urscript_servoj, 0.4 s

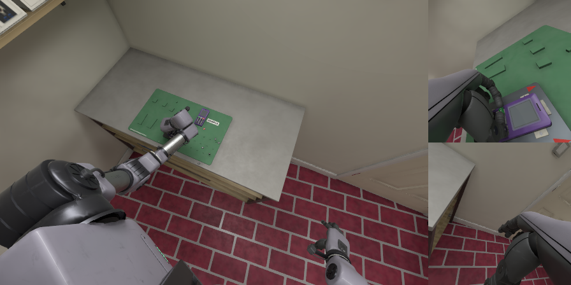R joints -9 36 105 -151 56 -170, 429 -319 131, 0 0 -100, 100 0 0, 96, tips 15 -12 123, 26 105 124, 5 106 125, -16 106 122, -40 102 103. L joints 2 18 73 -16 -90 120, 348 518 32, 5 2 -100, 50 -87 0, 1, tips 15 -34 108, 22 -56 110, 5 -44 64, -12 -42 57, -28 -39 52. Torso joints 621. Base. Head 45 68. Camera 201 40 889, 27 27 -92, 70 -71 0
servoj([-0.1628, 0.6249, 1.8300, -2.6356, 0.9849, -2.9595]) # right
rq_move(0) # right
set_thumb([0.015, -0.012, 0.123]) # right
set_index([0.026, 0.105, 0.124]) # right
set_middle([0.005, 0.106, 0.125]) # right
set_ring([-0.016, 0.106, 0.122]) # right
set_little([-0.040, 0.102, 0.103]) # right
servoj([0.0393, 0.3063, 1.2674, -0.2821, -1.5770, 2.0933]) # left
rq_move(252) # left
set_thumb([0.015, -0.034, 0.108]) # left
set_index([0.022, -0.056, 0.110]) # left
set_middle([0.005, -0.044, 0.064]) # left
set_ring([-0.012, -0.042, 0.057]) # left
set_little([-0.028, -0.039, 0.052]) # left
set_torso([0.621])
set_base([0.000, 0.000, 0.0000])
set_head([0.7768, 1.1806])

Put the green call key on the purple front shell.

servoj([0.0419, 0.3036, 1.2560, -0.2847, -1.5690, 2.0975]) # left
rq_move(255) # left
set_thumb([0.016, -0.038, 0.107]) # left
set_index([0.022, -0.052, 0.108]) # left
set_little([-0.027, -0.039, 0.052]) # left
set_base([0.000, 0.000, 0.0001])
